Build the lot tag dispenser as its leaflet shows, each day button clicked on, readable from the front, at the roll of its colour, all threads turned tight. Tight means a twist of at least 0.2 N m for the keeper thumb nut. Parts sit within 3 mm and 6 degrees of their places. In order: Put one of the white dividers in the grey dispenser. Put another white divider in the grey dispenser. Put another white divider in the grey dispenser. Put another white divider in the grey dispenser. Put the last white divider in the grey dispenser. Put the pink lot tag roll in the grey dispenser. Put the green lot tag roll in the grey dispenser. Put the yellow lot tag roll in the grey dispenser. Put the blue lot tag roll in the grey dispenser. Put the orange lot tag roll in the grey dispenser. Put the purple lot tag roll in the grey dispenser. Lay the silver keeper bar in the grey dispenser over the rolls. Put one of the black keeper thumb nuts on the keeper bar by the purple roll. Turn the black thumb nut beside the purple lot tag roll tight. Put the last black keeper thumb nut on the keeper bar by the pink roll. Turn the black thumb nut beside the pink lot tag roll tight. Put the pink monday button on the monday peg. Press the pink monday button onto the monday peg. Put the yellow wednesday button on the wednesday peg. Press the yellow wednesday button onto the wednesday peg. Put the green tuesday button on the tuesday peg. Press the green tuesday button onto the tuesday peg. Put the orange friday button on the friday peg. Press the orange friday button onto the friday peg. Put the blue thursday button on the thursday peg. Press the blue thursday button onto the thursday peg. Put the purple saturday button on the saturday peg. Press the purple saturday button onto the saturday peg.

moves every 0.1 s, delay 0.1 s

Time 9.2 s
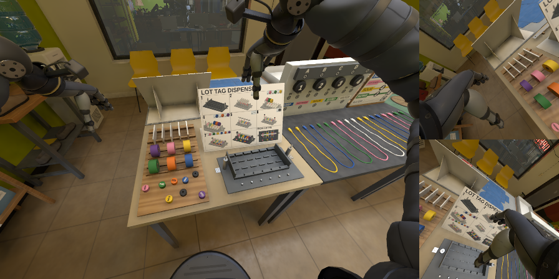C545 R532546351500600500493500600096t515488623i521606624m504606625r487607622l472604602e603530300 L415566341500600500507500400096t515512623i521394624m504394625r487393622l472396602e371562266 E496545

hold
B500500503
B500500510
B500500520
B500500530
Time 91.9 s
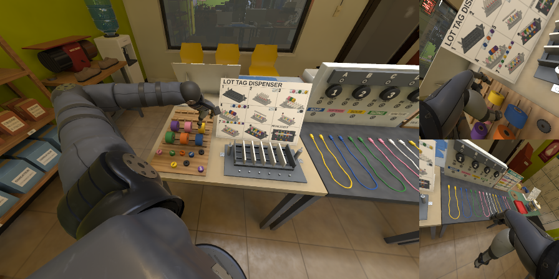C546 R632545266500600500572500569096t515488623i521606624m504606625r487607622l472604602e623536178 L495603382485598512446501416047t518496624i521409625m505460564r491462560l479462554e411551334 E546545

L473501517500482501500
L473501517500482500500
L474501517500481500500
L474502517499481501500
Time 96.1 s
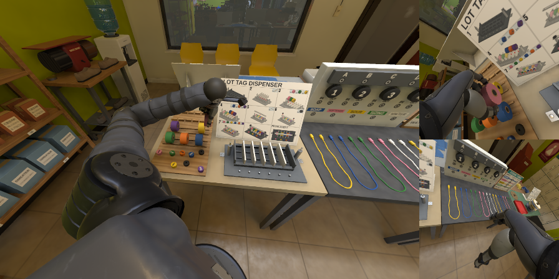C546 R632545266500600500572500569096t515488623i521606624m504606625r487607622l472604602e623536178 L503599375480598501496500400033t515484624i516417625m506455563r490459557l478459551e432575345 E546545

L537500475e531470518
L538500474e536469516
L540500473e542470513
L541503472e546472510
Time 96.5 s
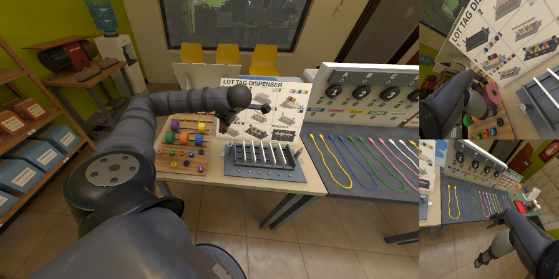C546 R632545266500600500572500569096t515488623i521606624m504606625r487607622l472604602e623536178 L519599364480598501496500400033t514484624i516417625m506455563r490458556l478458551e447566352 E546545

L539510473e543478507
L533518478t500481497r500499500e538484503
L522523486e526488501
L511525492e515491500
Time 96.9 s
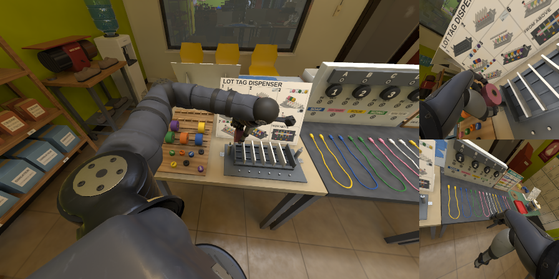C546 R632545266500600500572500569096t515488623i521606624m504606625r487607622l472604602e623536178 L534605354480598501496500400033t514484624i516417626m506455563r490457556l478458551e465557355 E546545

L503522497e507495501
L501514500e503493499
L500507500
hold
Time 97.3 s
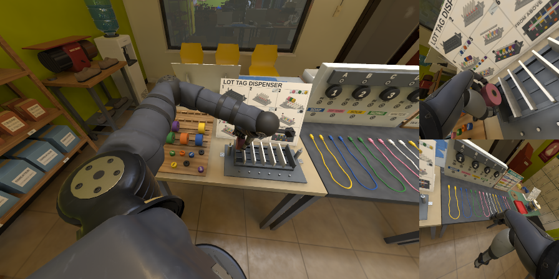C546 R632545266500600500572500569096t515488623i521606624m504606625r487607622l472604602e623536178 L536613352480598501496500400033t513484624i516417626m506455563r490457556l478458551e470554355 E546545

hold
hold
hold
L501504499500498498500
L502508499500497496500
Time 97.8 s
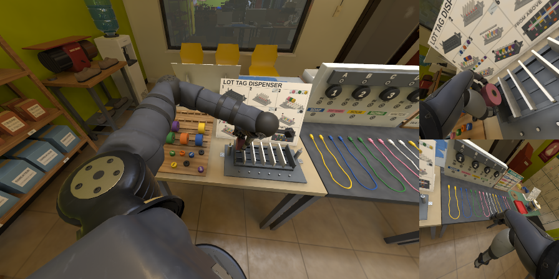C546 R632546266500600500572500569096t515488623i521606624m504606625r487607622l472604602e623536178 L536613352481598501496500400033t513484624i516417626m506455563r490457556l478458551e470554355 E546545

L502512499500498496500
L501514500
L500515500
L500515500
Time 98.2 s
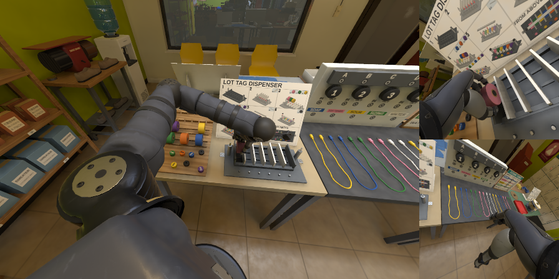C546 R632545266500600500572500569096t515488623i521606624m504606625r487607622l472604602e623536178 L537619352485599500499500400033t513484624i516417626m506455563r490457556l478458551e470556355 E546545

L500513499
L500511499
L499509500
L500506501
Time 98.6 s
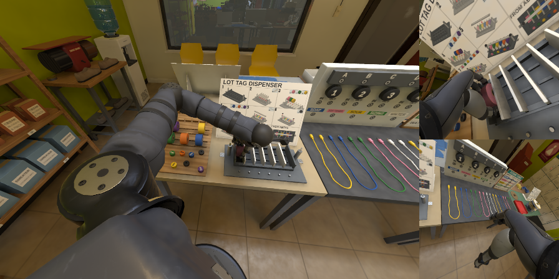C546 R632545266500600500572500569096t515488623i521606624m504606625r487607622l472604602e623536178 L537624352485599500499500400033t513484624i516417626m506455563r490457556l478458551e470559355 E546545

L500503500
hold
hold
Lt498507500i500495500m499503500r500502500l501501502
Lt496516499i499492500
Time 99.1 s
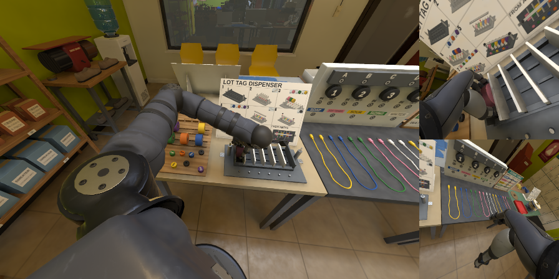C546 R632546266500600500572500569096t515488623i521606624m504606625r487607622l472604602e623536178 L537626352485599500499500400033t513483624i516417626m506455563r490457556l478458551e470560355 E546545

Li499492499r500502501
Lt497513499i499492499m500502501r500502501l501501501
Lt500503500i503498500
Lt501498500i504501500r500502501l501501501
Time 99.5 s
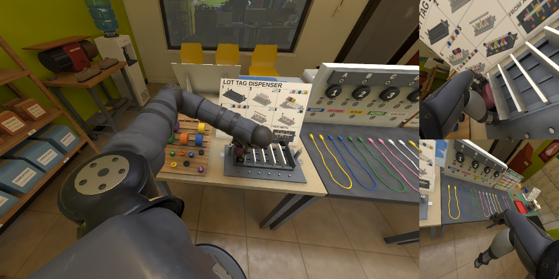C546 R632546266500600500572500569096t515488623i521606624m504606625r487607622l472604602e623536178 L537626352485599500499500400051t509499624i515408625m506459563r490460557l479460553e470560355 E546545

Lt501496500r500502501l501501501
Lt501496500i503502500l501501501
hold
hold
hold
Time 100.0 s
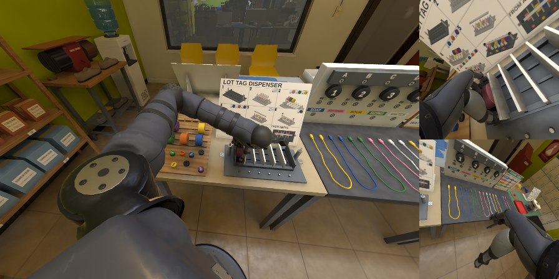C546 R632546266500600500572500569096t515488623i521606624m504606625r487607622l472604602e623536178 L537626352485599500499500400046t510495624i521409625m506460564r491462559l479462554e470560355 E546545

L500486500
L498471501e496484501
L492460503e487479502
Re500500500 L483457506e476480500
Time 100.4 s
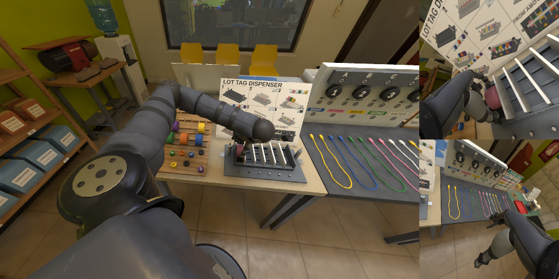C546 R632545266500600500572500569096t515488623i521606624m504606625r487607622l472604602e623535178 L536617352485599500499500400046t511495624i521409625m506460564r491462559l479462554e469557355 E546545

L469465511500500499500e461484498
L457479515499501498500
L451490518499501497500
L449497519500500497500
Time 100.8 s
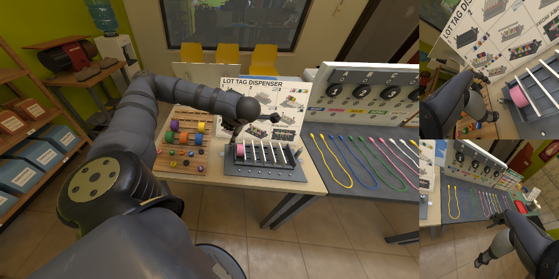C546 R632544266500600500572500569096t515488623i521606624m504606625r487607622l472604602e623535178 L522604357487599500498499400046t511495624i521409625m506460564r491462559l479462554e453550354 E546545

L448500518500500498500
L448500517500501498500
L448500516500501497500
L448500515500500497500
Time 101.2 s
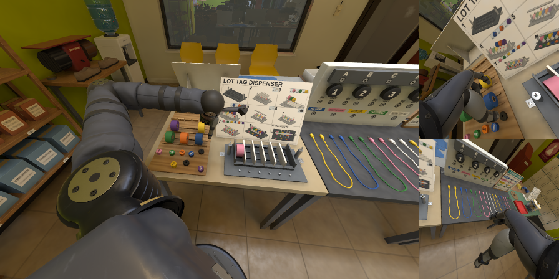C546 R632544266500600500572500569096t515488623i521606624m504606625r487607622l472604602e623535178 L500604365491600500497499400046t511495624i521409625m506460564r491462559l479462554e426553345 E546545

L447500514501500498500
L447500512501501498500
L447500510500501497500
L447500509500500497500
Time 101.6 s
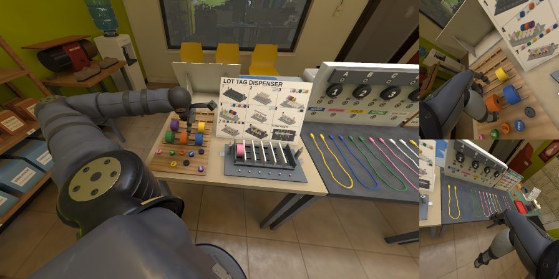C546 R632544266500600500572500569096t515488623i521606624m504606625r487607622l472604602e623535178 L478604371495600500496500400046t511495624i521409625m506460564r491462559l479462554e403555326 E546545

L446501509500500497500e470507448
L448506508e475507451
L460520505500500498500e485505464
L473534503e491502477
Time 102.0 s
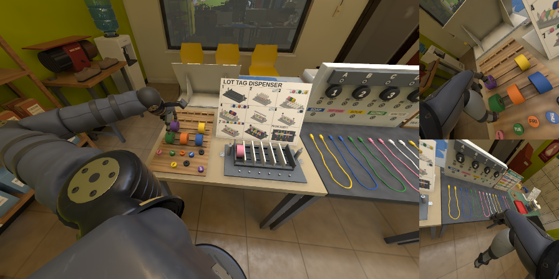C546 R632545266500600500572500569096t515488623i521606624m504606625r487607622l472604602e623535178 L456607375499600500496500400046t511495624i521409625m506460564r491462559l479462554e390559305 E546545

L486538502500500499500e496502489
L495534501e501502500
L500526500e502503504
L501518500
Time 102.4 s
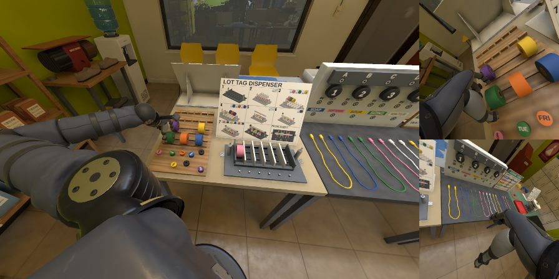C546 R632545266500600500572500569096t515488623i521606624m504606625r487607622l472604602e623535178 L451622375500600500496500400046t511495624i521409625m506460564r491462559l479462554e388560299 E546545

L501509500
L500503500
hold
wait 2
Lt502485500i500512500
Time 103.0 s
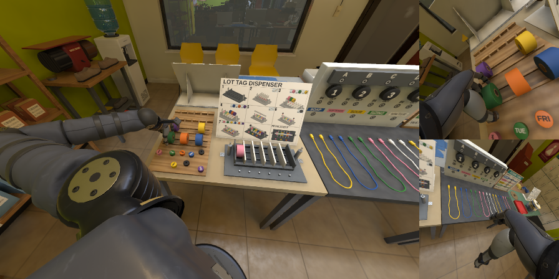C546 R632545266500600500572500569096t515488623i521606624m504606625r487607622l472604602e623535178 L451625375500600500496500400046t511495624i521409625m506460564r491462559l479462554e388560300 E546545

Lt502483500
Lt502486500i500511500
Lt501490500i500509500
Lt502486499
hold
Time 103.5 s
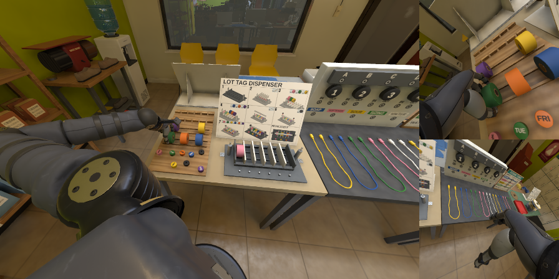C546 R632545266500600500572500569096t515488623i521606624m504606625r487607622l472604602e623535178 L451625375500600500496500400032t512485625i521417626m506460564r491462559l479462554e388560300 E546545

Li500509500
hold
Lm499500500
hold
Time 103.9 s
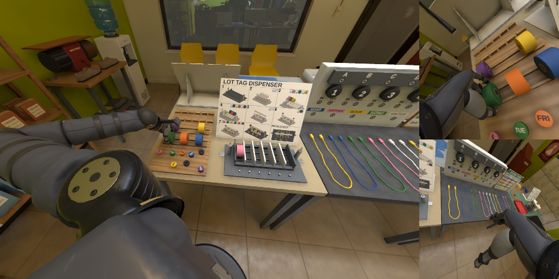C546 R632545266500600500572500569096t515488623i521606624m504606625r487607622l472604602e623535178 L451625375500600500496500400031t512484625i522417626m506460564r491462559l479462554e388560300 E546545

hold
L500500500t504493499i494505499m501497509r499498506l499499505
L500497500t504486498i494512499m501497507r499497504l499499503
L500486500t504480496i496519497m501497502r500498501l500499500
L500473500t501481496i500520498m501500497r500500497
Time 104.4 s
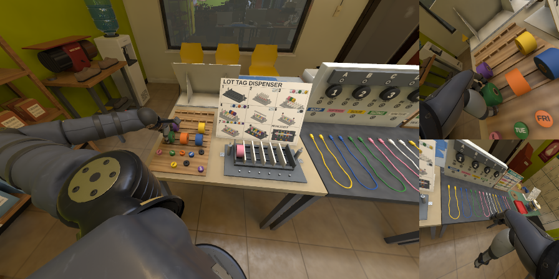C546 R632545266500600500572500569096t515488623i521606624m504606625r487607622l472604602e623535178 L451624375500600500496500400032t515483625i516415626m506457570r490460563l478461558e388560300 E546545

L502460499t499481496i501521498m501500497r500500497
L507453499i502520498m500500497r500500497l501499498e501501502
L519457498t499481496m500500497r500499497l501499498
L532466496
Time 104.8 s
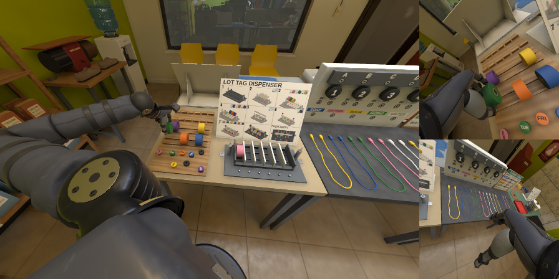C546 R632545266500600500572500569096t515488623i521606624m504606625r487607622l472604602e623536178 L453607375500600500496500400032t512483624i516416626m506457566r490460559l479460554e388560299 E546545

L543480495m500499498r500499498l500500498
L550490494
L552497493
L551499492t502481497m500499499r500499499l500499499
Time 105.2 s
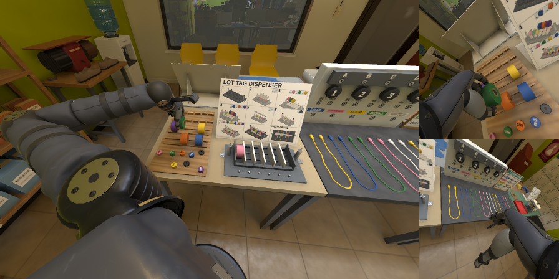C546 R632546266500600500572500569096t515488623i521606624m504606625r487607622l472604602e623536178 L472600372500600500496500400032t510483624i517416626m506456563r490459557l479460552e394558313 E546545

L551500490
L551500489
L551500488500500499500t502481497r499499499l500499499
L551500487
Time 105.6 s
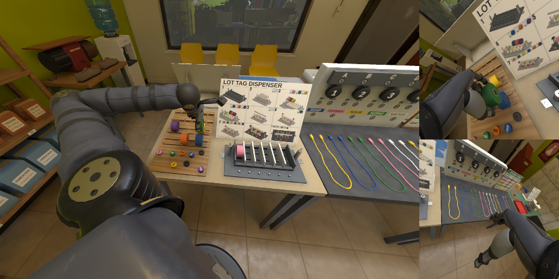C546 R632546266500600500572500569096t515488623i521606624m504606625r487607622l472604602e623536178 L493600368500600500496500400032t510483624i517416626m506455563r490458557l478459552e409554332 E546545

L550499486
L549499485
L549500484e553494525
L550500483t501482497i501520498r500499500e556492521
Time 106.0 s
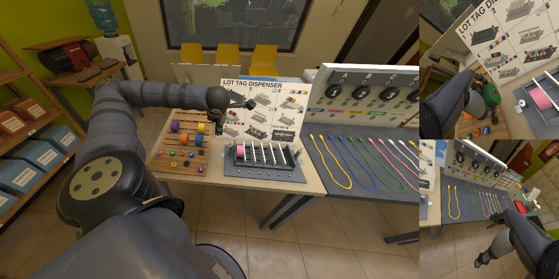C546 R632546266500600500572500569096t515488623i521606624m504606625r487607622l472604602e623536178 L515600362501600500496500400032t509483624i517416626m506455563r490458556l478458551e430553347 E546545

L549500483e557492516
L548502483
L546507484500500499500
L540515486
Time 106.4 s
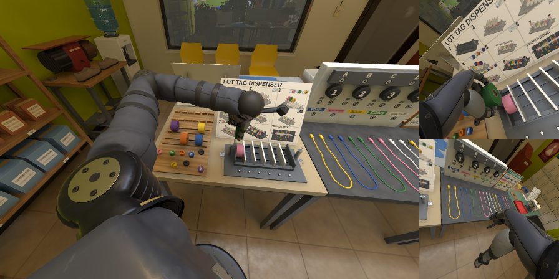C546 R632545266500600500572500569096t515488623i521606624m504606625r487607622l472604602e623535178 L536600355501600500496500400032t507483624i518417626m506455563r490457556l478458551e454549354 E546545

L528523490
L515526495
L506523498t504481497
L501516500
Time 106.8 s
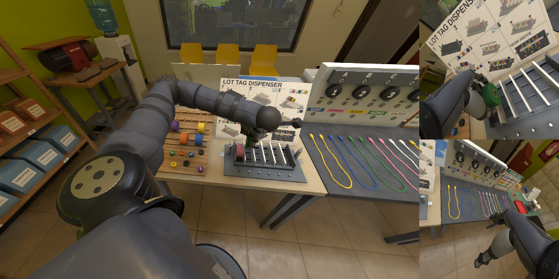C546 R632545266500600500572500569096t515488623i521606624m504606625r487607622l472604602e623535178 L546610351501600500496500400032t507483624i518417626m506455563r490457556l478458551e469553355 E546545

L500508500
hold
hold
hold
hold
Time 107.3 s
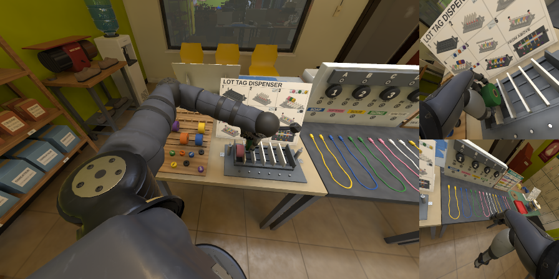C546 R632545266500600500572500569096t515488623i521606624m504606625r487607622l472604602e623535178 L547613351502600500496500400032t507483624i518417626m506455563r490457556l478458551e470556355 E546545

L501504500500497501500
L502509499500495501500
L502513499e508504499
L500515500e502502500
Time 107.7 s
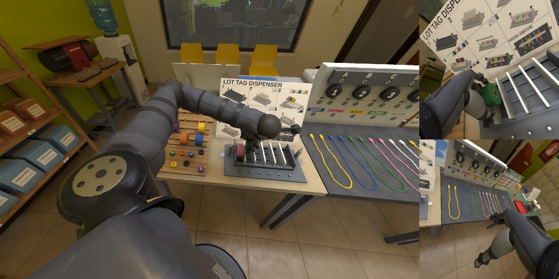C546 R632545266500600500572500569096t515488623i521606624m504606625r487607622l472604602e623536178 L547616351501600500501500400032t507483624i518417626m506455563r490457556l478458551e472557355 E546545

L499515500e503505499
L500514500
L500512500
L500511500t505481497
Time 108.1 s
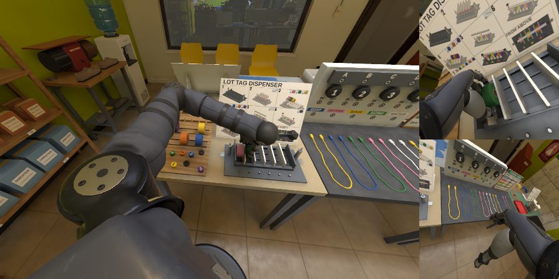C546 R632545266500600500572500569096t515488623i521606624m504606625r487607622l472604602e623535178 L547622351501600500501500400032t507483624i518417626m506455563r490457556l478458551e473559354 E546545

L500508500
L500507499
hold
hold
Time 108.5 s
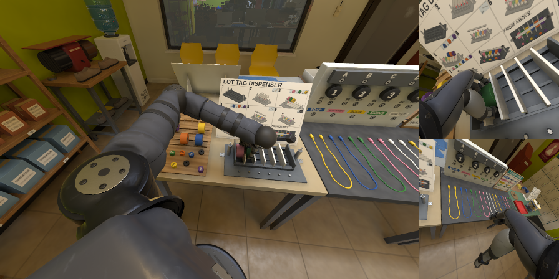C546 R632545266500600500572500569096t515488623i521606624m504606625r487607622l472604602e623536178 L547625351501600500501500400032t509483624i518417626m506455563r490457556l478458551e473561354 E546545

Lt499508500i500494500m499503499r500502501l501501502
Lt497516499i499492499
L499501500i499492499m498503499
Lt498513499i500493500m498503499r500502501l501501501
Lt499504500i500499501l501502501
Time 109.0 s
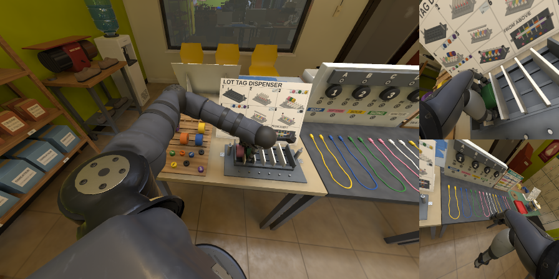C546 R632545266500600500572500569096t515488623i521606624m504606625r487607622l472604602e623536178 L547625351501600500501500400047t506495624i517410625m505458562r490459557l478459552e473561354 E546545

Lt500499500i500502500m500502500r500502501
Lt500496500i500503500m502501502r500502501
Lm502500504l501501501
Lm502500504
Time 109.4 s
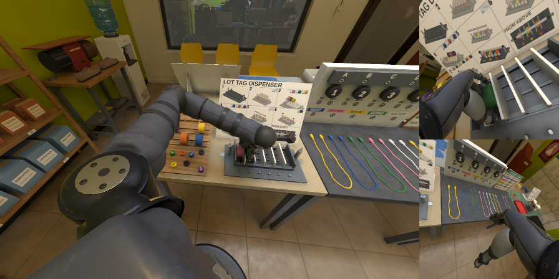C546 R632545266500600500572500569096t515488623i521606624m504606625r487607622l472604602e623536178 L547625351501600500501500400048t506498623i517410626m505460562r490461558l479461553e473561354 E546545

Lm501499504
Lm500499502
Lm499499500
Lm498500498
L500499500m498500496
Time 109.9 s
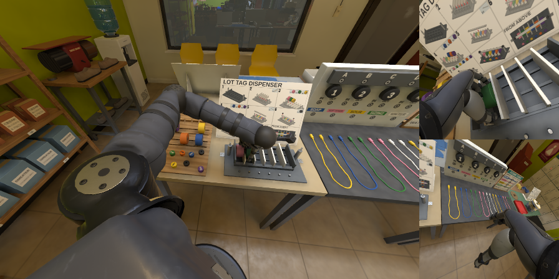C546 R632545266500600500572500569096t515488623i521606624m504606625r487607622l472604602e623536178 L547625351501600500501500400047t506496623i517410626m506459566r490462559l479462554e473561355 E546545

L500489500m498501495
L499475501t501500500m499501496
L494462503i502500500m501501500e490480502
L487457506t502499501m502500502
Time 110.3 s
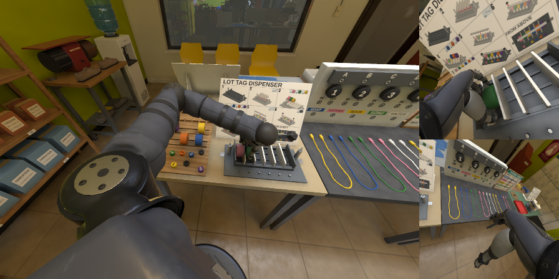C546 R632545266500600500572500569096t515488623i521606624m504606625r487607622l472604602e623536178 L547620351501600500501500400046t506496623i517410626m504460561r490462559l479462554e472559354 E546545

L475465513i503500500m501500503
L464477519499501501500
L458488523
L456496524500501500500
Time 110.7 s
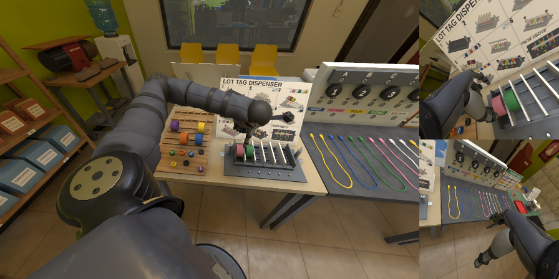C546 R632545266500600500572500569096t515488623i521606624m504606625r487607622l472604602e623535178 L537605356501600500500500400045t508495624i520410626m505460564r490462559l479462554e459552355 E546545

L456500526e446500488
L456500527500501500500e449500484
L458500529e454501482
L459501531501501500500
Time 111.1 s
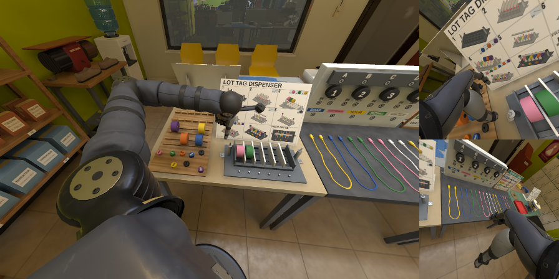C546 R632546266500600500572500569096t515488623i521606624m504606625r487607622l472604602e623536178 L518605367501600499499499400045t508495624i521410626m505460564r490462559l479462554e437553350 E546545

L461500534501501500500
L463500535500501501500
L465503536500501500500
L467509534501501500500
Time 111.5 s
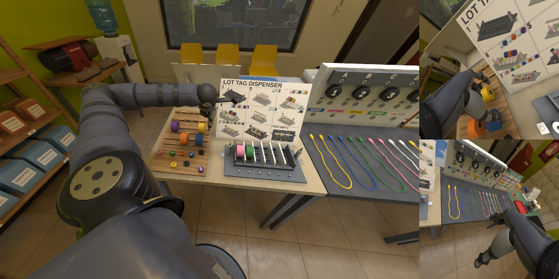C546 R632545266500600500572500569096t515488623i521606624m504606625r487607622l472604602e623536178 L502605382500600500497500400045t508495624i521410626m505460564r490462559l479462554e421554342 E546545

L475522526501501500500
L485534516
L494537507
L499533501
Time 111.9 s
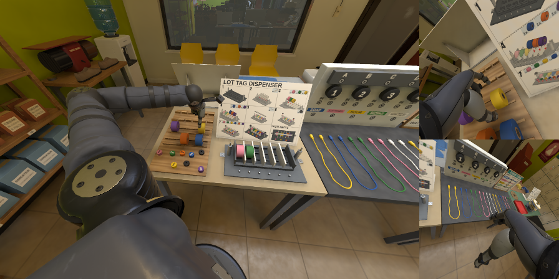C546 R632545266500600500572500569096t515488623i521606624m504606625r487607622l472604602e623536178 L491614393500600500495500400045t508495624i521410626m505460564r490462559l479462554e415555337 E546545

L501524499
L500517499
L500508500500500500500
hold
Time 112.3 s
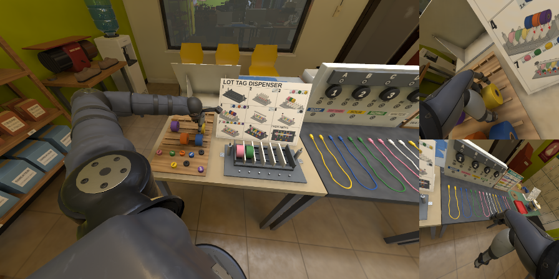C546 R632545266500600500572500569096t515488623i521606624m504606625r487607622l472604602e623536178 L491625393500600500496500400045t508495624i521410626m505460564r490462559l479462554e416556338 E546545

Lm501499500
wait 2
Lt502487500i500512500m500500501
Lt503483500
Li501512500
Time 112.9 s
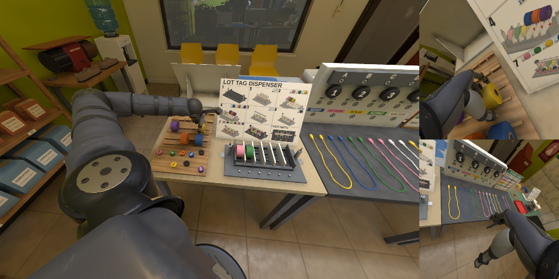C546 R632545266500600500572500569096t515488623i521606624m504606625r487607622l472604602e623536178 L491626393500600500496500400037t509489624i521416626m506459564r490462559l479462554e416556339 E546545

Lt502490499i500512499m499501501
Lt502487499i500512499m499501500
hold
Lm499501498
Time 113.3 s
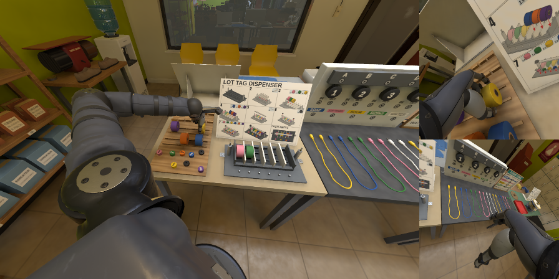C546 R632545266500600500572500569096t515488623i521606624m504606625r487607622l472604602e623536178 L491626393500600500496500400031t509485625i522418626m505460565r490462559l479462554e417556339 E546545

Lm500500498
Lt503488499
Lm502499499
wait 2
Lt506492499i494505499m500497511r500498506l500499505
L500497500t506485498i494512499m500497508r500497504l500499503
